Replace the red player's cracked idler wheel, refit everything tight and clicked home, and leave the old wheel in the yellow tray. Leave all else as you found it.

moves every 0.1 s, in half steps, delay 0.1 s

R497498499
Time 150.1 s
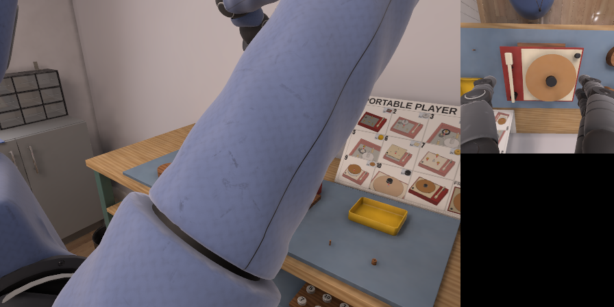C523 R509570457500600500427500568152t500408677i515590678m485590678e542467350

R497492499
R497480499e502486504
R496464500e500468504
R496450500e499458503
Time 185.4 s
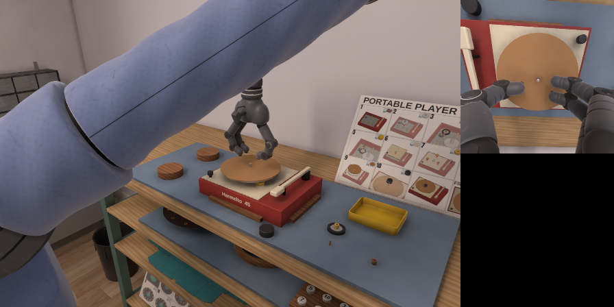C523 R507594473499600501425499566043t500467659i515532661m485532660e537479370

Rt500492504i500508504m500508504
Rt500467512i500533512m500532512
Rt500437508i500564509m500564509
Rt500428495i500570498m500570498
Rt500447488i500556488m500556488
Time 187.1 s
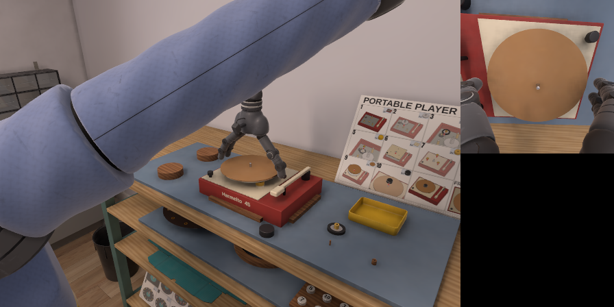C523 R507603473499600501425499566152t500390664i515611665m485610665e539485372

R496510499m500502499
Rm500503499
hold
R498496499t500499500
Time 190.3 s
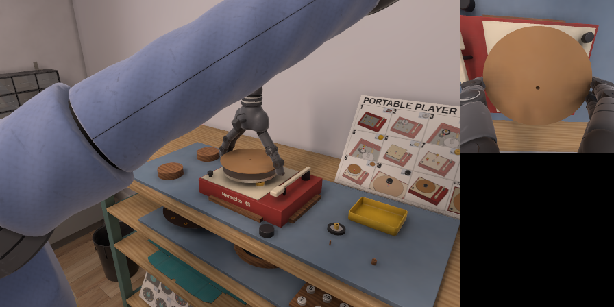C523 R507599473499600501425499566152t500396669i515603670m485603670e539483371

R471468546e476484539
R459482571e467494570
R448494591e461502590
R445498600e455506595
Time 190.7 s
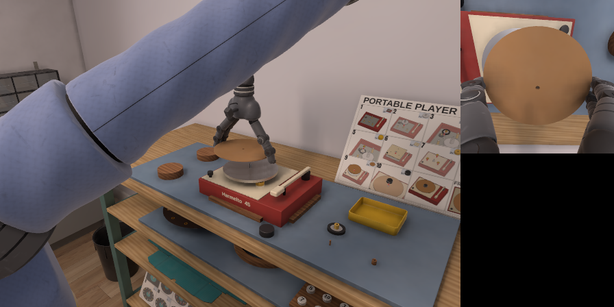C523 R501594485499600501425499566152t500396669i515603670m485603670e533479380

R442496601e450508596
R443496599e446510594
R443496599e443514592
R442498601e439516591
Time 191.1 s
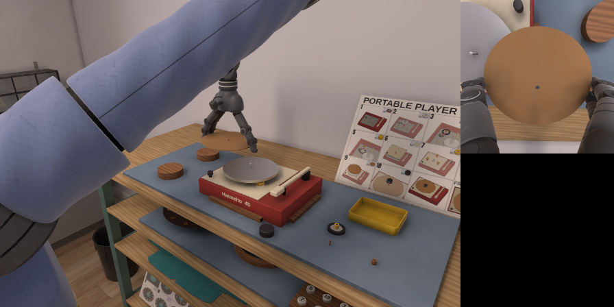C523 R489594507499600500425499566152t500396669i515603670m485603671e522480401

R443504599e435520589
R445512600e432528590
R446528594e435538586
R452546586e439548580
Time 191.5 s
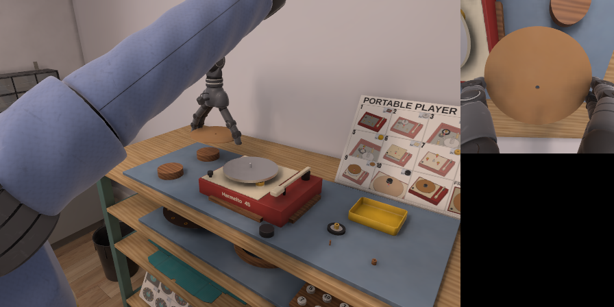C523 R477596528499600500425499566152t500396669i515603670m485603671e507484421

R464566565t500506503i500495503e459558564
R476576542e479560546
R488568521e495552528
R495552504e505538513
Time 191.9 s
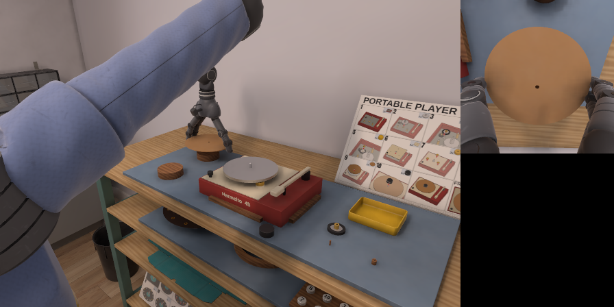C523 R470611541499600500425499566152t500396669i515603670m485602671e496494435

R499526497
hold
hold
hold
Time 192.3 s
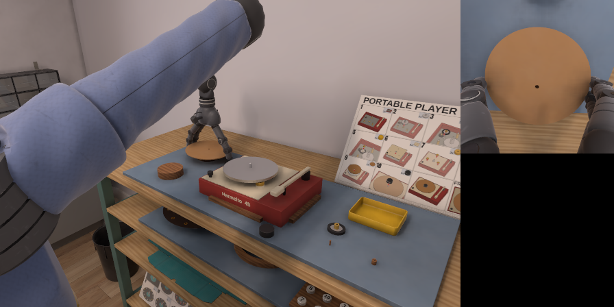C523 R470616541499600501425499566152t500396669i515602671m485602671e497498437

R497498501
hold
R498500499
R498504499
R498508499
R497508501
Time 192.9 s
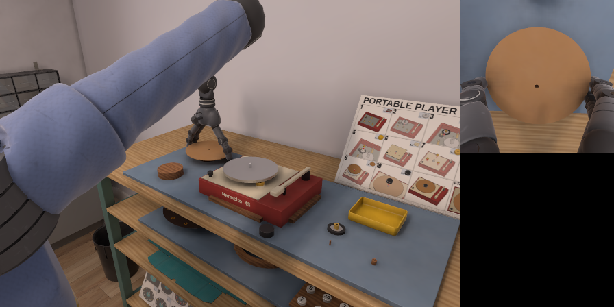C523 R470616541499600501425499566152t500396669i515602671m485602671e497499437

R497510501
R498510499
R498508499
hold
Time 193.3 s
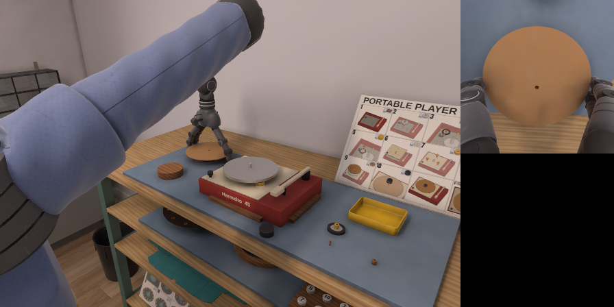C523 R470618541499600501425499566152t500395668i515602671m485602671e497500437

hold
hold
R497498501500500500500t500508505i500497502
hold
hold
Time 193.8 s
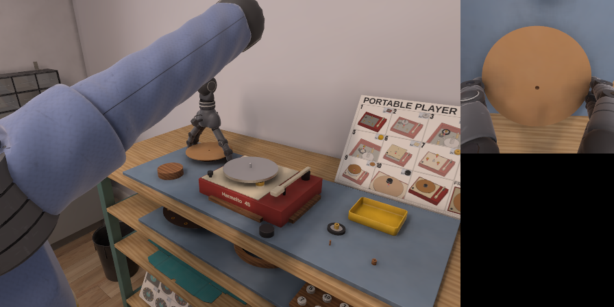C523 R470618541499600501425499566152t500395668i515603670m485602671e497500437

hold
Rt500505503i500498501m500496502
Rt500501500i500499500m500499500
Rt500499499i500501499m500501499
Rt500497498i500503498m500502498
Rt500496497i500504497m500504497
Rt500494495i500506495m500506495
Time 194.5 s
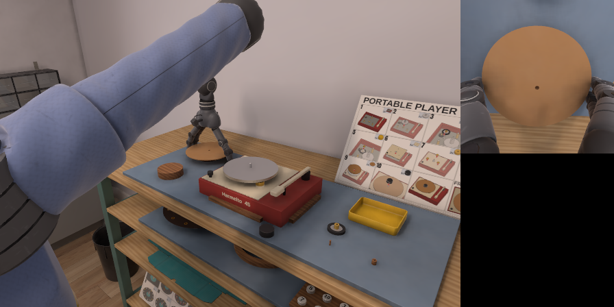C523 R470618541499600500425499566152t500393667i515604669m485604670e497500437

hold
Rt500498497
Rt500500499m500502499
Rt500501501
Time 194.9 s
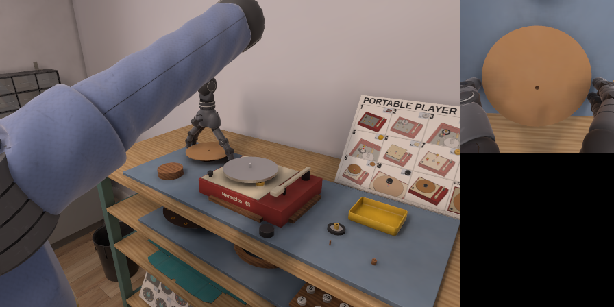C523 R470618541499600501425499566152t500388663i515610665m485609665e497500437

Rt500500501
R497494498
R497490498502500501500
R498480499
R498472499
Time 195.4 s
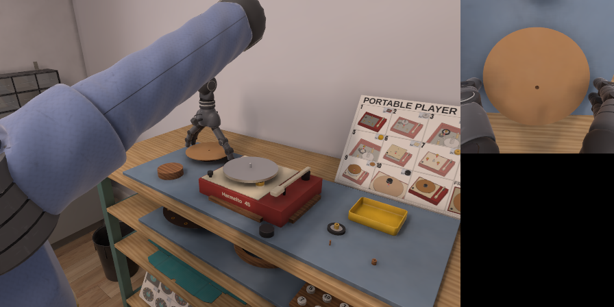C523 R470617541499600501425498566152t500388663i515610665m485610665e497499437

R497464501
R498458499
R499446494
R505436482
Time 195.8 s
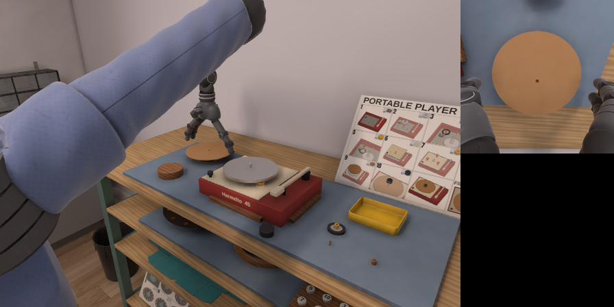C523 R470609541499600502425498566152t500388664i515610665m485610665e497496435

R521428459e519454462
R534436431e540452440
R546454410e564464423
R551478399e576482416
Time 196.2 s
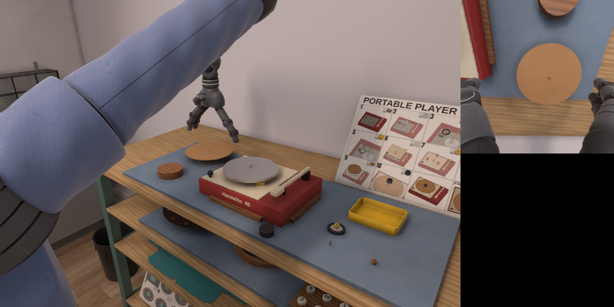C523 R476596530499600502425498566152t500388664i515610664m485610665e503486425

R556492395499500502500e576490412
R554498394e571494408
R553498396e566496409
R552498395e563500407
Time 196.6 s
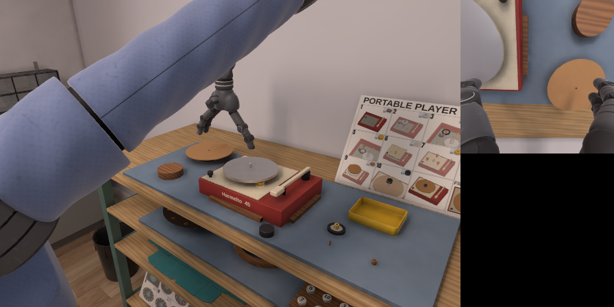C523 R488594508498600503425497566152t500388664i515610664m485610665e519481405

R552498395e559500405
R552498398499500502500e553502403
R552498402e547502406
R544500414
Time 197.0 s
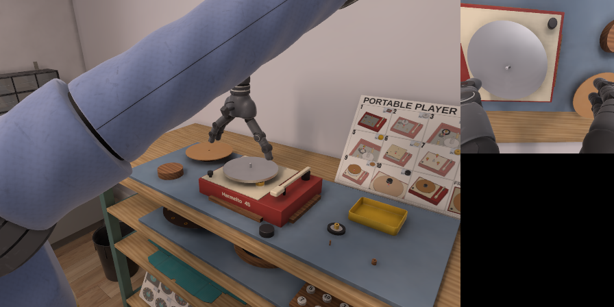C523 R501594485498600503425496566152t500388664i515610664m485610665e532480383

R531498436
R520498460
R508498481
hold
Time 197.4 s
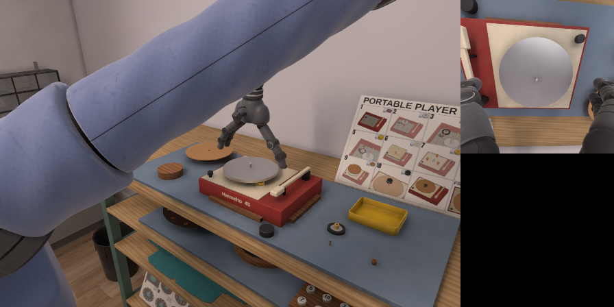C523 R507594473497600503425496566152t500388664i515610664m485610665e539481369

hold
R497512501t500505504i500498502m500497503
R498524499t500507505i500495504m500494504
R498530499m500494505
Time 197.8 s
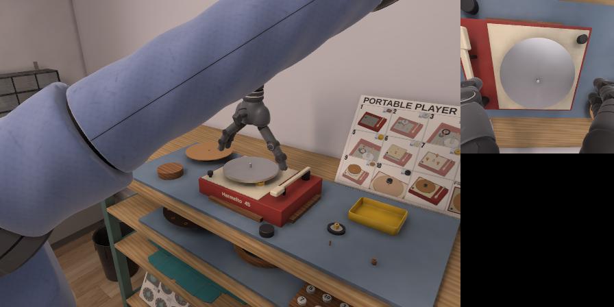C523 R507596473498600502425497566152t500390665i515610665m485609666e539482369

R497526501i500495504e506516506
R496524499t500503502i500499501m500498501e504512505
R496520499t500500501i500498502m500499501
R496516499m500499500
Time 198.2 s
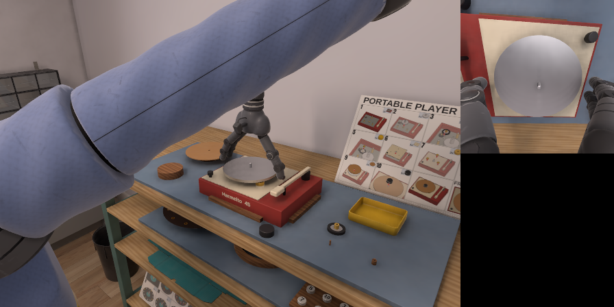C523 R507603473497600502425497566152t500396669i515605669m485604670e540485370

R497514501t500499499
hold
hold
hold
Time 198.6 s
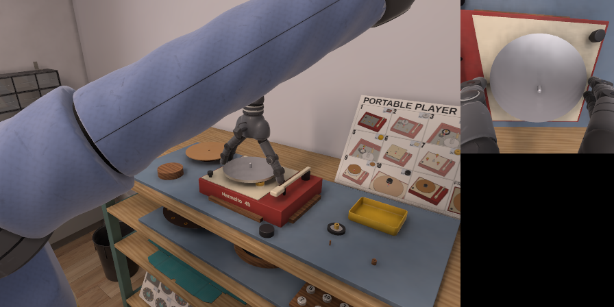C523 R508605473497600502425497566152t500395668i515604670m485603670e541487371

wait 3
Rt500508505i500490506m500493505
Rt500512508i500486508m500489507
Ri500487507m500489507
Rt500511505i500499500m500488505
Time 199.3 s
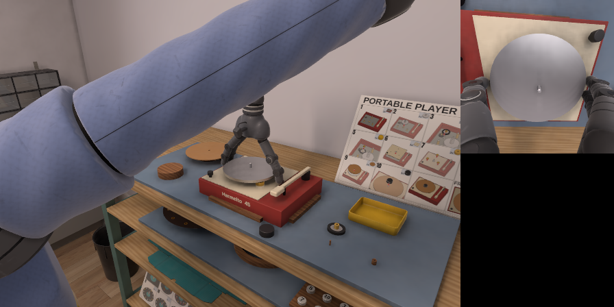C523 R507605473497600502425497566152t500400672i515598674m485599673e541487371

Rt500502501i500496502m500498501
R498500499t500511504i500489504m500492503
Rt500519506i500480507m500485505
Rt500522507i500479507m500482506
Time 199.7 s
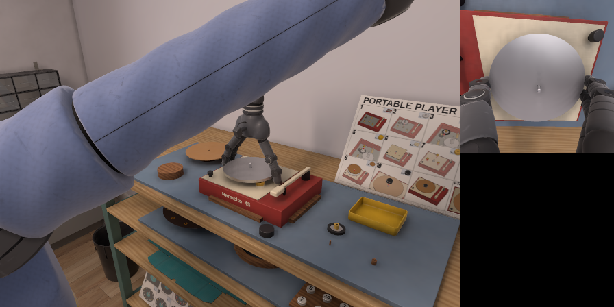C523 R507605473498600502425497566152t500404674i515596675m485596675e541487371

Rt500522508i500478508m500481507
hold
hold
Rt500522507
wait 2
R496500499
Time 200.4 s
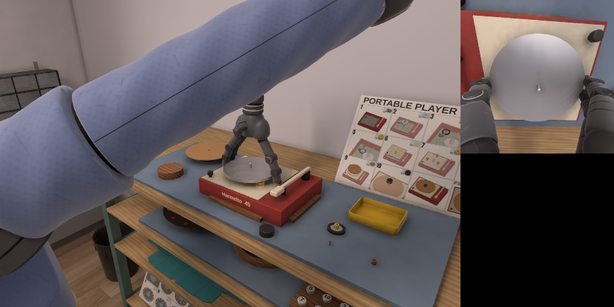C523 R507605473498600502425497566152t500406675i515595676m485594676e541487371

R496498499
hold
R496496499
R496494499
R497494501
R497492501
R497490501
R496488499
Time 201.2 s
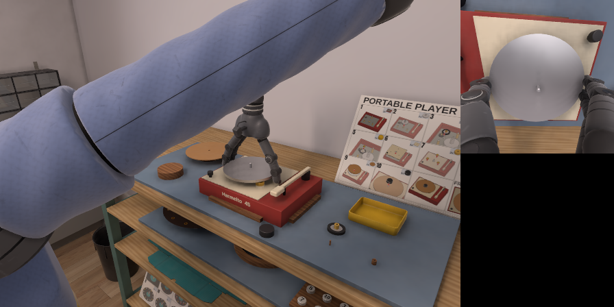C523 R507604473498600502425497566152t500406675i515594676m485594676e541486371

R497488498
R498488499
R497486501
R497486501
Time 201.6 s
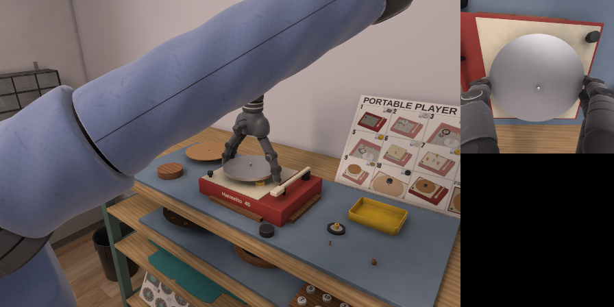C523 R507603473497600502425497566152t500406675i515594676m485594676e541486371

R497486501
R498486499
R498482499
R496480499
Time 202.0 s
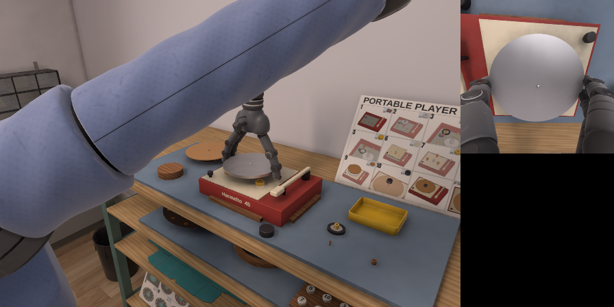C523 R507601473498600502425497566152t500406675i515594676m485594676e540485370

R496478499
R497478501
R497482501
hold
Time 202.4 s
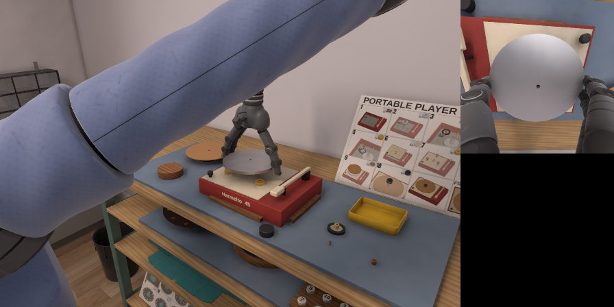C523 R507598473498600502425497566152t500406675i515594676m485594676e540483369

hold
hold
R489478502
R477466509e488482511
R451470522e479480532
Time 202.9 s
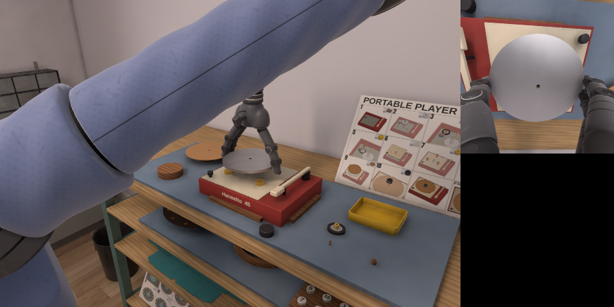C523 R507596473497600502425497566152t500406675i515594676m485594676e539483369

R424484533e474490553
R407492541e471498565
R401494547e467500570
R398494547e464502575
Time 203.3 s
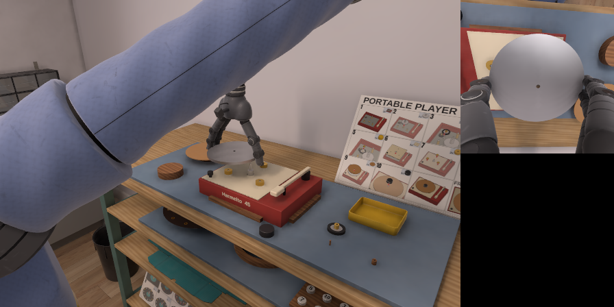C523 R492593480498600502425497566152t500406675i515594676m485594676e533479379

R397494546e460500574
R397494546e457500575
R398496547e455504574
R399500546e452506574
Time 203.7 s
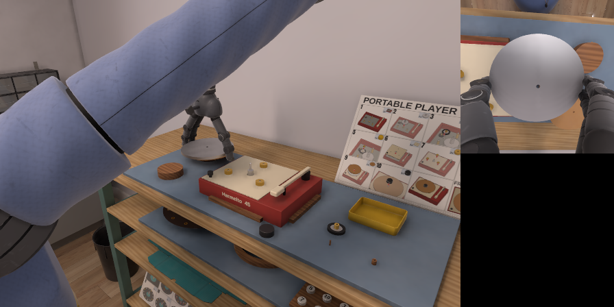C523 R471593490498600502425497566152t500406675i515594676m485594676e524478396

R399508546e450510575
R405522544e450520575
R413540540500500500500e455532574
R432558529e469544564
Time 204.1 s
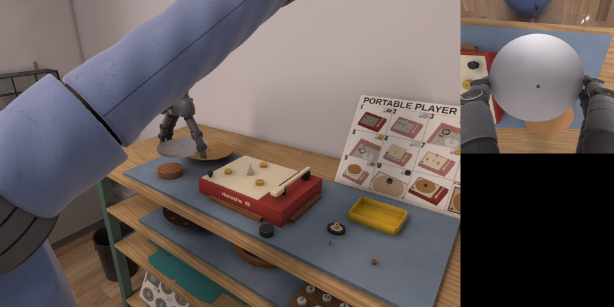C523 R449596500498600502425497566152t500406675i515594676m485594676e512479412

R455568520e485548548
R477562509e499544531
R493544503e506534516
R498522499e506520506
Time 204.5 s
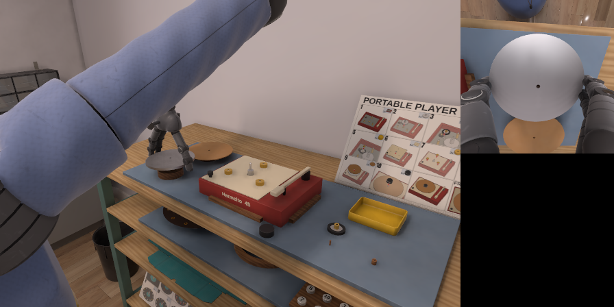C523 R439610505498600501425498566152t500406675i515594676m485594676e507488423

hold
hold
Ri500478507m500483505
R497496501
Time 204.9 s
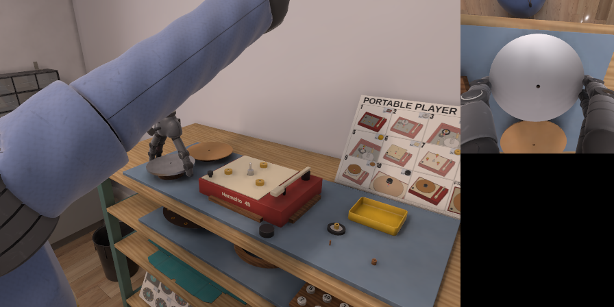C523 R439613505498600502425497566152t500406675i515594676m485594676e507490424

R497500501
R497504501
R498506499
R497506498
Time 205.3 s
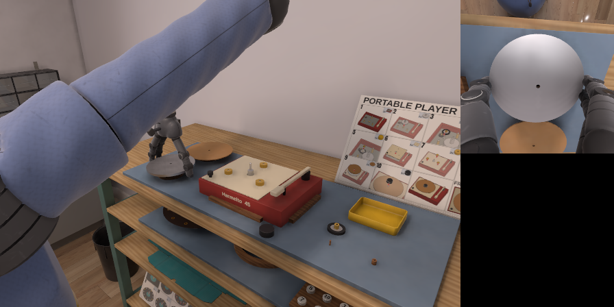C523 R439614505498600502425497566152t500406675i515594676m485594676e507491424

R497504498
R497502501
hold
hold
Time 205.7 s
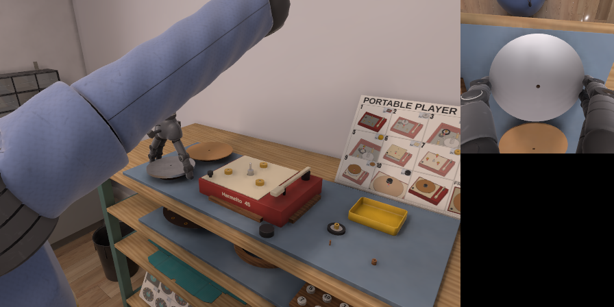C523 R439616505497600502425497566152t500406675i515594676m485593676e508492425

R497496501500500500500
hold
hold
hold
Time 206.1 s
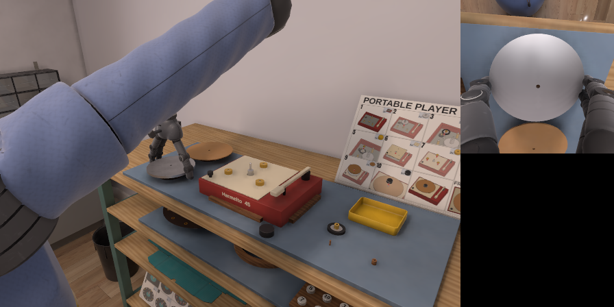C523 R439616505497600502425496566152t500406675i515594676m485593676e509492424

R498498499t500519506i500481506m500486505
Rt500508503i500492503m500494502
Rt500499500i500501500m500501500
Rt500498499i500502499m500502499
Rt500497498i500503498m500503498
Rt500497497i500503497m500504497
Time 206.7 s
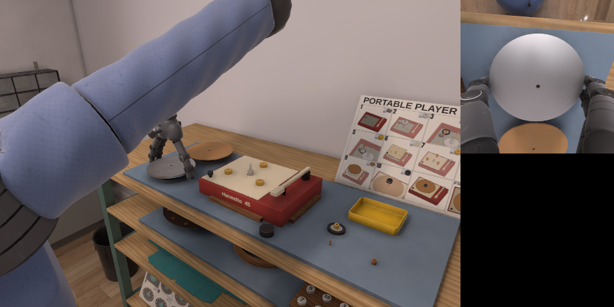C523 R439616505497600502425496566152t500403674i515596675m485595675e509492424

Rt500491494i500508495m500509494
Rt500492496i500506496
Rt500495497m500504498
hold
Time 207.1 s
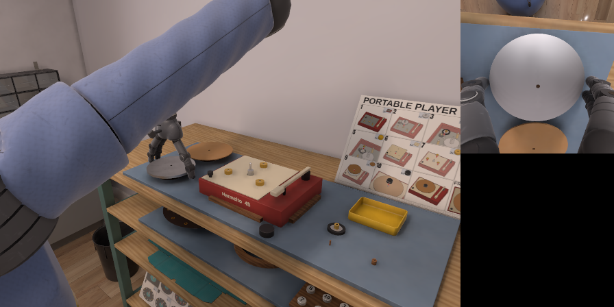C523 R439616505497600502425496566152t500396669i515602671m485603670e508492424

hold
R496496499
R496494499
R497486501
R498476499t500500501
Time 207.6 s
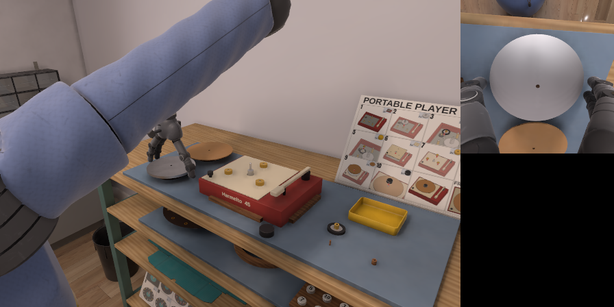C523 R439615505497600502425496566152t500395668i515603670m485603670e508492424

R498468499
R497462498
R497460501499500497500
R497458501
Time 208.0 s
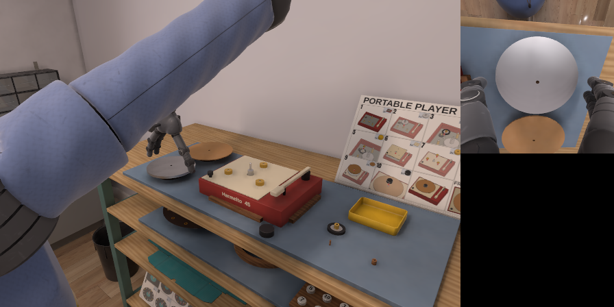C523 R439609505497600502425496566152t500395669i515603670m485603670e508489423

R497452501497500498500e483468496
R497442501497500498500e480462494
R496442499497500498500e480466494
R496454499
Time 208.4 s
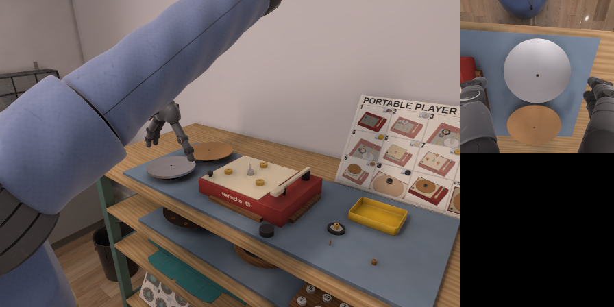C523 R439599505499600501425498566152t500395669i515603670m485603670e505481421

R497472501498500499500
hold
hold
hold
